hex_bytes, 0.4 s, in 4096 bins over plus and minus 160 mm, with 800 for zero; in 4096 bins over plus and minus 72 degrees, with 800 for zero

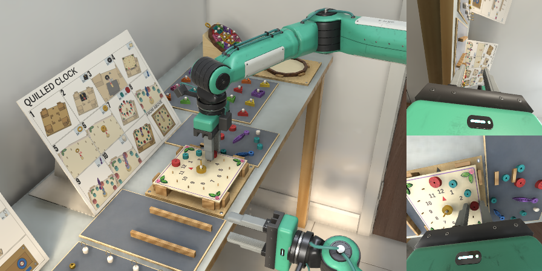R 5 721 1020, 0 100 0, 42 0 91, 27. L 44 709 735, -91 -1 41, 0 -100 -1, 44. Base. Camera 768, -1 55 83, 100 3 0

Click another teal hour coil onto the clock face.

80180477F800800800C61800800800800800800990800800800
